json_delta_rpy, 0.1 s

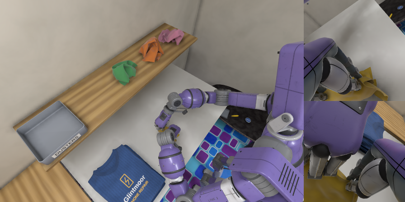R 509 150 892, 0 0 -100, 8 100 0, 0, tips 16 37 124, 21 50 126, 5 48 125, -12 47 122. L 420 149 893, 0 0 -100, -16 99 0, 0, tips 12 -39 125, 21 -52 126, 1 -52 125, -13 -48 122. Base. Camera 288 509 1826, 36 -42 -83, -76 -65 0

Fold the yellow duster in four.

{"left": {"grip": 0.01}}
